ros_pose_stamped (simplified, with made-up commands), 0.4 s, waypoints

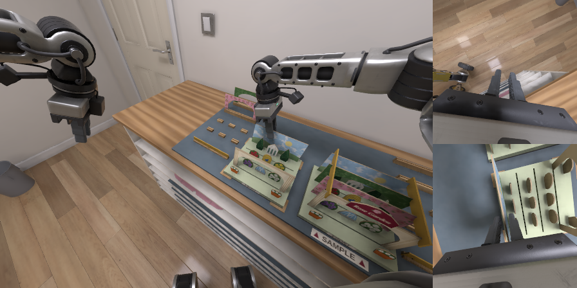R 482 -240 960, -23 -27 -94, -76 65 0, 18. L 426 304 1052, -7 42 -91, 99 17 0, 18. Base. Head -6 46. Camera 120 -8 1299, 69 -7 -72, -10 -100 0
right_pose: {position: {x: 0.4816, y: -0.2404, z: 0.9604}, orientation: {x: 0.410, y: -0.894, z: 0.075, w: 0.163}}
right_gripper: {position: 0.0181}
left_pose: {position: {x: 0.4264, y: 0.3036, z: 1.0521}, orientation: {x: -0.630, y: -0.746, z: -0.139, w: 0.165}}
left_gripper: {position: 0.0178}
base: {forward: 0.0000, left: 0.0000, turn_left: 0.000}
head: {pan: -0.098, tilt: 0.801}

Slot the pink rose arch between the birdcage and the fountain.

right_pose: {position: {x: 0.4689, y: -0.2547, z: 1.0124}, orientation: {x: 0.506, y: -0.849, z: 0.067, w: 0.132}}
left_pose: {position: {x: 0.4262, y: 0.3035, z: 1.0521}, orientation: {x: -0.630, y: -0.746, z: -0.140, w: 0.165}}
